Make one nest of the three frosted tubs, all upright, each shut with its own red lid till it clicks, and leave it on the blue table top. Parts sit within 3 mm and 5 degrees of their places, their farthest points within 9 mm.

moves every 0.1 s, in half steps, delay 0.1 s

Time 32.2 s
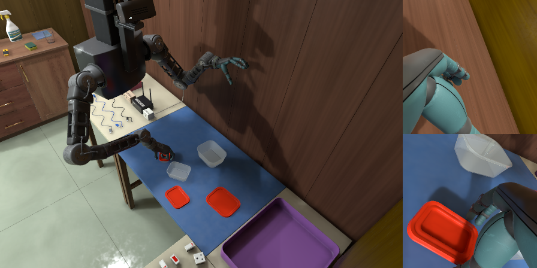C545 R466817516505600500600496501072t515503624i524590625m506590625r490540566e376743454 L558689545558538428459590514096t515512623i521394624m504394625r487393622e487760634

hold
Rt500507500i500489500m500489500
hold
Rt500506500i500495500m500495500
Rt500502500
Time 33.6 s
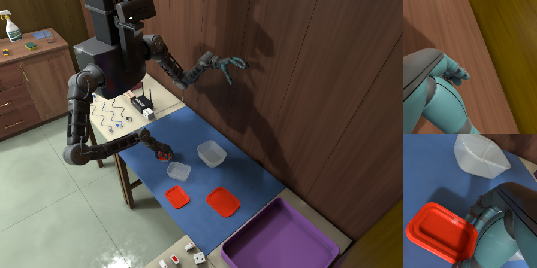C545 R466815516505600500600495501058t515509624i524584626m506580625r490540560e376743453 L558689545558538428459590514096t515512623i521394624m504394625r487393622e487760634

R500482500
hold
Rr500501498
hold
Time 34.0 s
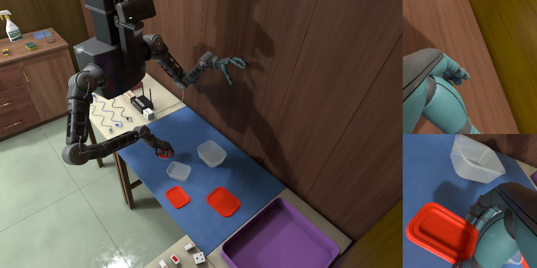C545 R466810516505600500600495501058t515509624i524584626m506580625r490541557e376741452 L558689545558538428459590514096t515512623i521394624m504394625r487393622e487760634

R505492496500496500500
R510480493499488498500
R518472484498478494500
R522472477496470493500
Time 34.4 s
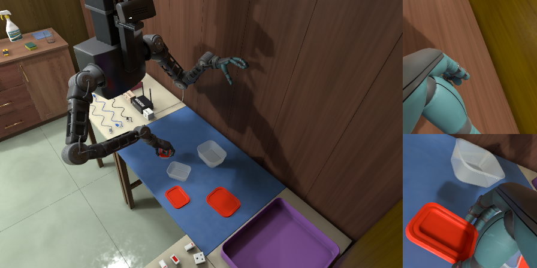C545 R467807514506600500600494507058t515509624i524583626m506580625r490542556e376740451 L558689545558538428459590514096t515512623i521394624m504394625r487393622e487760634

R526476474496466493500
R528480473496464493500e519454474
R530482473494464493500
R530484473494464493500
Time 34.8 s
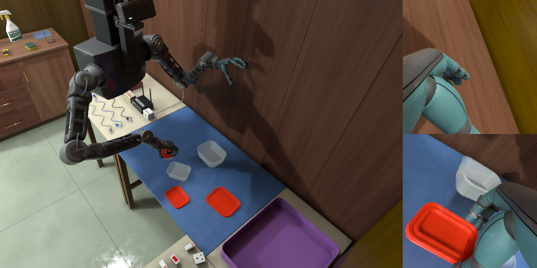C545 R473802509512599498594490532058t515509624i524583626m506580625r490542556e378731445 L558689545558538428459590514096t515512623i521394624m504394625r487393622e487760634

R528488475494464495500
R528488475493464496500
R530488475492464494500
R528488475492462494500
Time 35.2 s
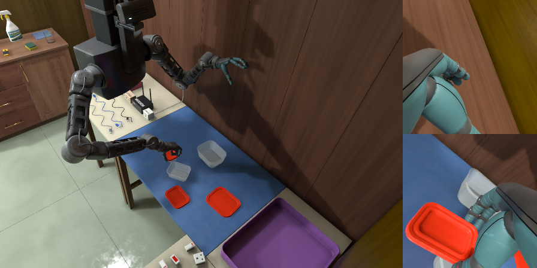C545 R480799503517599496581489557058t515509624i524583626m506580625r490542556e385721441 L558689545558538428459590514096t515512623i521394624m504394625r487393622e487760634

R526490476491464496500
R524492476491468496500e562426499
R522494477491472496500e553438503
R522496477491474496500e533468505
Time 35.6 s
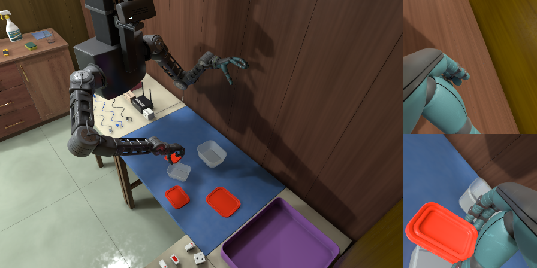C545 R486797498521598494564491577058t515509624i524583626m506580625r490542556e396706439 L558689545558538428459590514096t515512623i521394624m504394625r487393622e487760634

R523498479491472498500e507512504
R524498481491470498500t502511499i499493499r500501500
R524500481491468496500
R522504481491472496500
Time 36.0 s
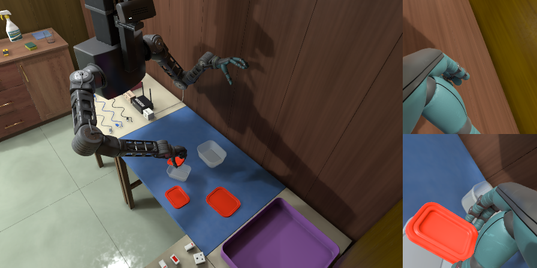C545 R491797493525597492546495589058t515509624i524583625m506580625r490543556e400706440 L558689545558538428459590514096t515512623i521394624m504394625r487393622e487760634

R516510485493478498500
R510510491496486499500
R503506497
hold
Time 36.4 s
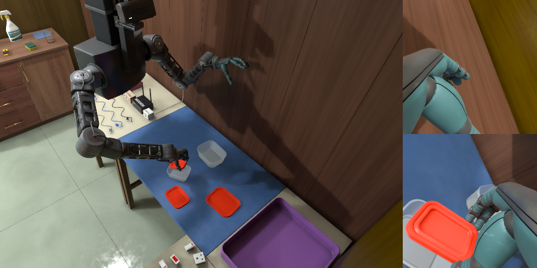C545 R494798490527596492533499594058t516509624i524584625m506580625r490543556e402710442 L558689545558538428459590514096t515512623i521394624m504394625r487393622e487760634

hold
R499512502499498496500
R497526505496498495500
R496540507496498495500
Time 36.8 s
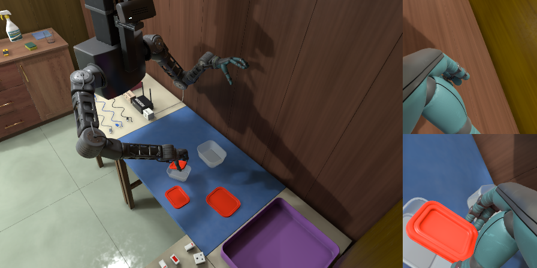C545 R494800490529595491532499595058t516509624i524584625m506580625r490543556e402711442 L558689545558538428459590514096t515512623i521394624m504394625r487393622e487760634

R497544505499498496500
R499542502
R501534502499500498500t500511500e509516508
R500522500
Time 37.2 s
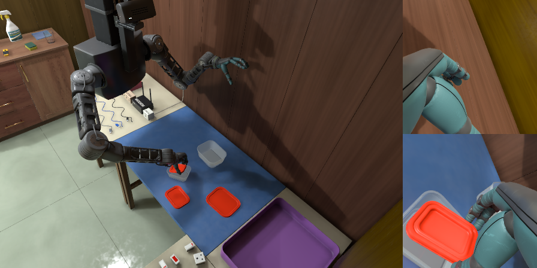C545 R494809491531595490531499595058t516509624i524584625m506580625r490543556e402717444 L558689545558538428459590514096t515512623i521394624m504394625r487393622e487760634

R499512498
R500506500
R501504502t500508500i499495500m500498500
Rt500503500i500498500m500499500
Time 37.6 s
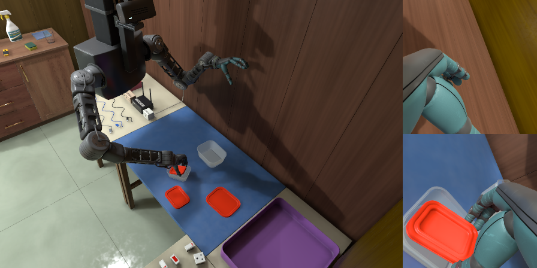C545 R494812491531594490531500595058t515509625i524584625m506580625r490543556e403718445 L558689545558538428459590514096t515512623i521394624m504394625r487393622e487760634

R500498500t500499500i500501500m500501500
R500496500t500497500i500503500m500503500
R500492500t500495500i500505500m500505500
R500482500
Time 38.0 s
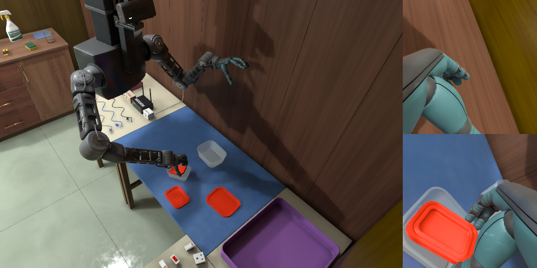C545 R494811491531594490531500595062t515507625i524585625m506582625r490543556e403718445 L558689545558538428459590514096t515512623i521394624m504394625r487393622e487760634

R501474498501500502500t500494500i500506500m500508500r500499502
R505482496503500512500t500490500i500511500m500514500r500499505
R509492495508502521500m500513500r500499505
R512500497509502524500r500499506
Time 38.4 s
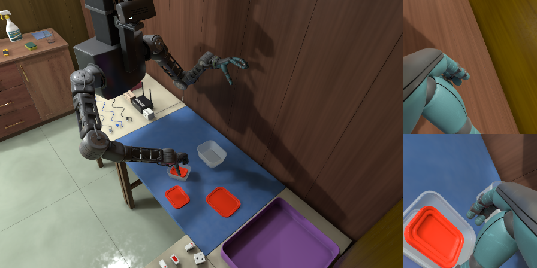C545 R494807491526596492531500595083t515497625i524596626m506595625r490542559e403716444 L558689545558538428459590514096t515512623i521394624m504394625r487393622e487760634

R512502497509502524500r500499505
R513506494510502526500r500499504
R513508494510502528500e543510525
R508506498507500519500e530504518
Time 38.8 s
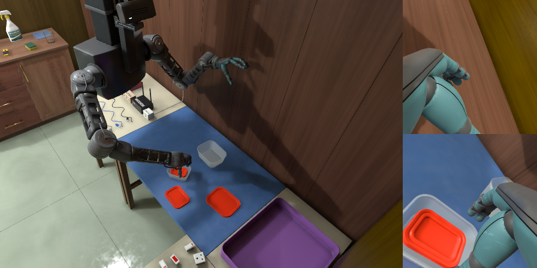C545 R496808490507600499533499594090t515494625i524599625m506599625r490541565e410718448 L558689545558538428459590514096t515512623i521394624m504394625r487393622e487760634

hold
hold
hold
R500508500t500494498i500505499m500506500
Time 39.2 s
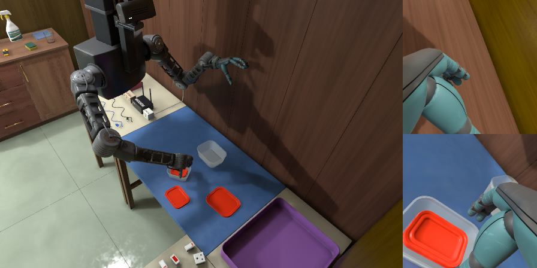C545 R496809490501600501533498594090t515494625i524599625m506599625r490540566e414719450 L558689545558538428459590514096t515512623i521394624m504394625r487393622e487760634

R500516500i500506499m500507500
R499522502i500506499
R499522502
R500516500t500499500
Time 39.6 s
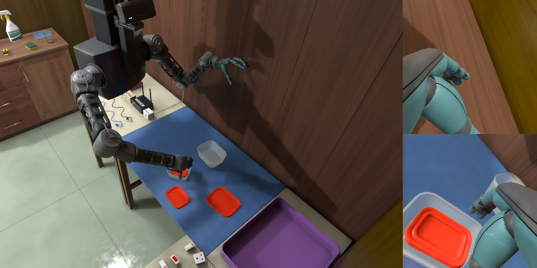C545 R496812490501600501533498594096t515488623i524606624m506606625r490540566e414720451 L558689545558538428459590514096t515512623i521394624m504394625r487393622e487760634

R500510500
hold
hold
Rt500510501i500494501m500494500
Ri500488501m500488500
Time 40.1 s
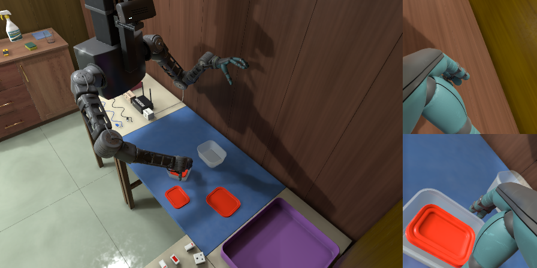C545 R496814490501600501533498594096t515488623i524606624m506606625r490540566e415722452 L558689545558538428459590514096t515512623i521394624m504394625r487393622e487760634

Rt500509501i500493501
Rt500502501i500500501m500495500
Rt500508501i500498500m500500501
Rt500513502i499494501m500498501r500500498
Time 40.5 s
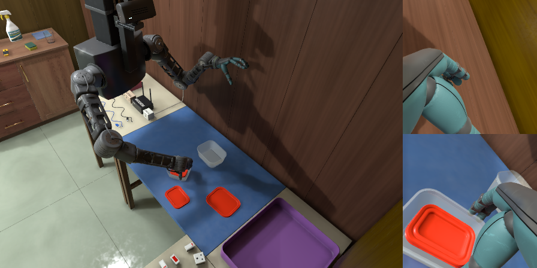C545 R496814490502600501533498594090t515494624i524600625m506598625r490540566e415722452 L558689545558538428459590514096t515512623i521394624m504394625r487393622e487760634

Rt500514501m500496500r500500497
Rt501511501m500494500
R500498500i500493501r500500497
R500494500r500500497
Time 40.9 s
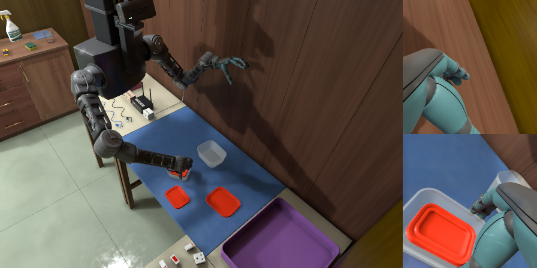C545 R496814490502600501533498594087t515497624i524600625m506599625r490541563e415722452 L558689545558538428459590514096t515512623i521394624m504394625r487393622e487760634

R500488500
R500474500r500500497
R500466500
R502476499
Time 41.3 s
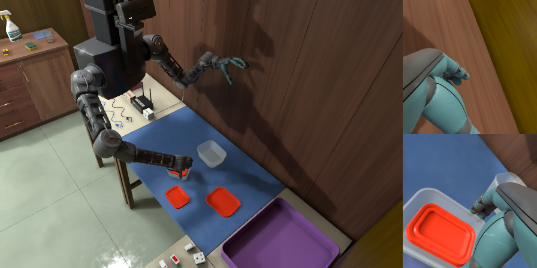C545 R496811490502600501533498594087t515496624i524599625m506598625r490541560e414720451 L558689545558538428459590514096t515512623i521394624m504394625r487393622e487760634

Rr500501498
hold
hold
R515482508500506500500r500501499e510484499
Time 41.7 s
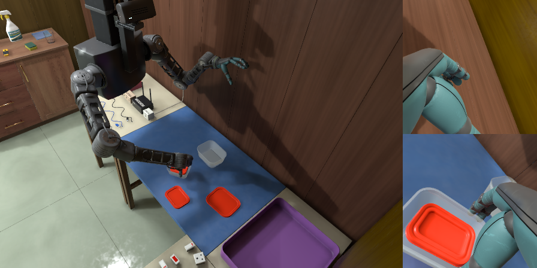C545 R496808490502600501533498594087t515496624i524599625m506598625r490542557e414719450 L558689545558538428459590514096t515512623i521394624m504394625r487393622e487760634

R533464520498512499500
R558454533495520497500
R575454545494528495500
R585456550494532495500e556464529
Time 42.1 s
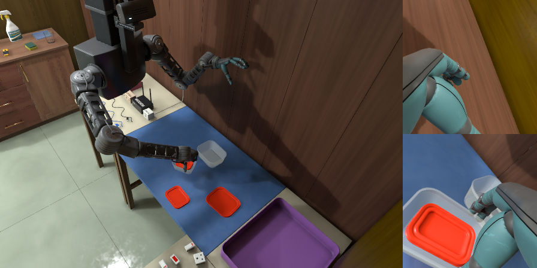C545 R505801495503600499544500590087t515496624i524599625m506598625r490542556e418715451 L558689545558538428459590514096t515512623i521394624m504394625r487393622e487760634

R588460552494532495500e566456539
R592466552494534493500e568458549
R590474553496534493500e569460559
R588486552496532493500
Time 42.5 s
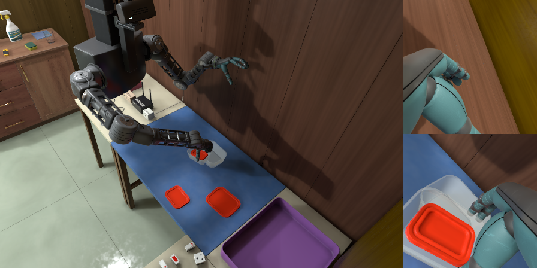C545 R525793507506600494565501576087t515496624i524599625m506598625r490542556e431706459 L558689545558538428459590514096t515512623i521394624m504394625r487393622e487760634

R582496547495530491500
R566508539496524493500e543506562
R543516527496518495500e525528543
R520514513e511522522
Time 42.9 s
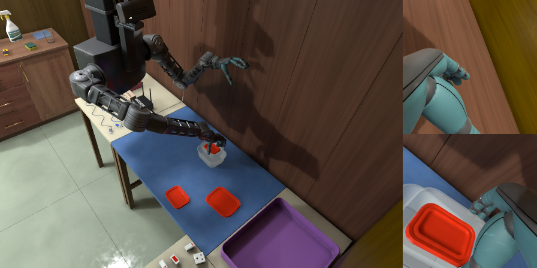C545 R541793516509599490578500562087t515496624i524599625m506598625r490542556e444703474 L558689545558538428459590514096t515512623i521394624m504394625r487393622e487760634

R507506502e502504508
hold
hold
R493518510
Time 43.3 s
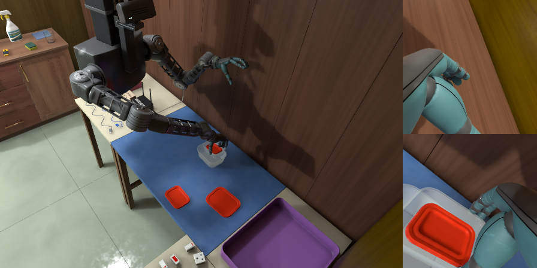C545 R543794517509599489580499560087t515496624i524599625m506598625r490542556e446706477 L558689545558538428459590514096t515512623i521394624m504394625r487393622e487760634

R488536522e500524508
R485552527e497542511
R489560520e497544518
R495556510e500538523
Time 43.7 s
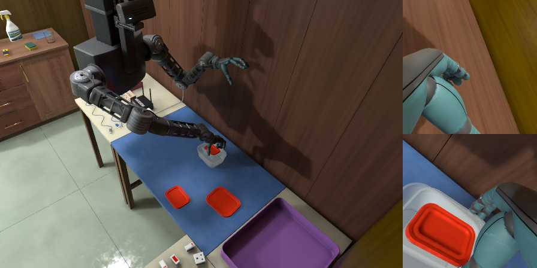C545 R540803521509599489580499560087t515496624i524599625m506598625r490542556e445711478 L558689545558538428459590514096t515512623i521394624m504394625r487393622e487760634

R497544503
R500528500
R500516500
hold
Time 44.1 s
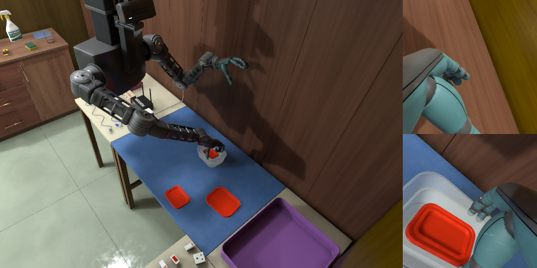C545 R540811522509599489580499560087t515496624i524599625m506598625r490542556e445718482 L558689545558538428459590514096t515512623i521394624m504394625r487393622e487760634

R500502500t500508501i499495501m500497500r500501500
Rt500503500i500498500m500499500r500501500
Rt500499500i500501500m500501500r500499500
R500496500t500497500i500503500m500503500r500499500
R500492500t500496500i500504500m500504500
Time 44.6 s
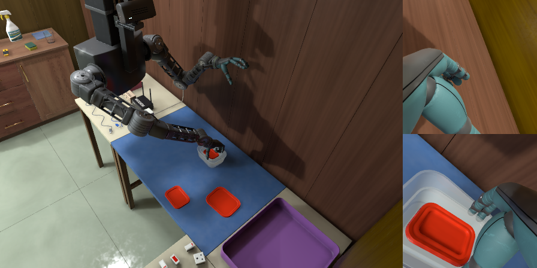C545 R540812522509599489580499560089t515496624i524600625m506599625r490543556e445718483 L558689545558538428459590514096t515512623i521394624m504394625r487393622e487760634

R499482498
R499472498t500493499i500504499m500506500r500500501
R505466494507498504500t500491498i500504499m500504500r500499505
R508470493515498510500r500498506
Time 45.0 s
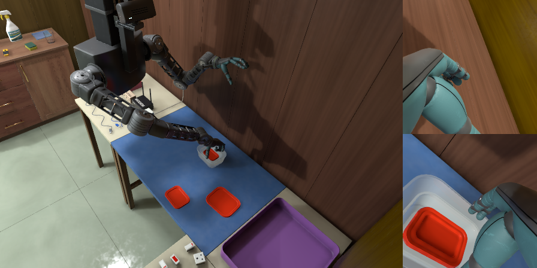C545 R540808521509599489580499560096t515492624i524604625m506604625r490542556e445715481 L558689545558538428459590514096t515512623i521394624m504394625r487393622e487760634

R508478491518498511500t500499500i499500500r500498506
R507484496515498508500t500502501r500499505
R503492497508500506500i500499500
R500498500
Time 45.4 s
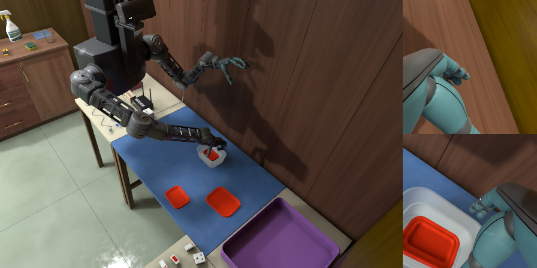C545 R541803520503600500579498561096t515486622i523606624m506606625r490540564e443719480 L558689545558538428459590514096t515512623i521394624m504394625r487393622e487760634

R501500502500500500500r500500501
hold
R500500500
hold
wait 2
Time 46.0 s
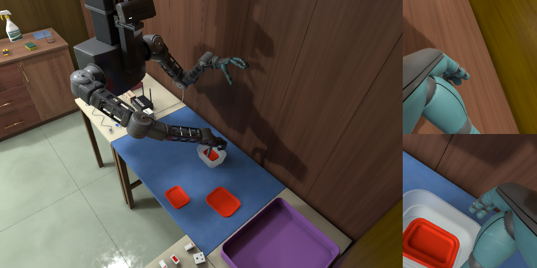C545 R541802520502600501579498561096t515488623i524606624m506606625r490540566e444719480 L558689545558538428459590514096t515512623i521394624m504394625r487393622e487760634

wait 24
R484498482
R470494461e477484450
R454494436e464480433
R445498424e452484427
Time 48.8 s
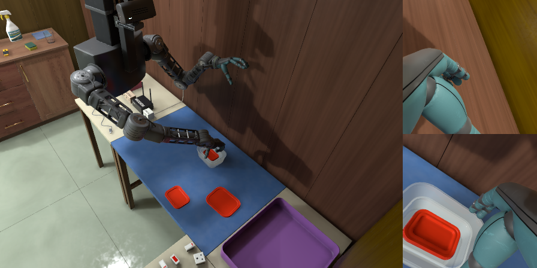C545 R537802515502600501579498561096t515488623i524606624m506606625r490540566e441718475 L558689545558538428459590514096t515512623i521394624m504394625r487393622e487760634

R437504420e444492429
R437508420e440498436
R440512422e440502444
R440516422e440506451
